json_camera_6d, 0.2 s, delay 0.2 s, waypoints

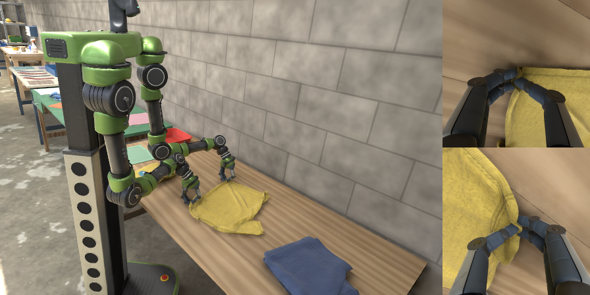R -151 279 1449, 1 92 38, -99 -5 14, 0, tips 0 -5 141, 12 8 144, -12 8 144. L 34 195 1679, -3 93 37, 83 22 -51, 0, tips 0 5 141, 12 -7 143, -12 -7 143. Base. Camera 850, 7 -92 -39
{"right": {"position": [-0.151, 0.279, 1.449], "rotation": [-0.152, 0.378, -0.913, -0.988, -0.053, 0.143], "gripper": 0.000, "thumb": [0.000, -0.005, 0.141], "index": [0.012, 0.008, 0.144], "middle": [-0.012, 0.008, 0.144]}, "left": {"position": [0.034, 0.195, 1.679], "rotation": [0.552, -0.294, 0.780, 0.833, 0.224, -0.505], "gripper": 0.000, "thumb": [0.000, 0.005, 0.141], "index": [0.012, -0.007, 0.143], "middle": [-0.012, -0.007, 0.143]}, "base": [0.000, 0.000, 0.000]}

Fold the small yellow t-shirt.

{"right": {"position": [-0.148, 0.271, 1.443], "rotation": [-0.148, 0.376, -0.915, -0.989, -0.063, 0.134], "gripper": 0.001, "thumb": [0.000, 0.012, 0.131], "index": [0.012, -0.008, 0.136], "middle": [-0.012, -0.007, 0.137]}, "left": {"position": [0.036, 0.191, 1.676], "rotation": [0.551, -0.290, 0.783, 0.834, 0.228, -0.502], "gripper": 0.000, "thumb": [0.000, -0.012, 0.132], "index": [0.012, 0.008, 0.136], "middle": [-0.012, 0.009, 0.136]}, "base": [0.000, 0.000, 0.000]}
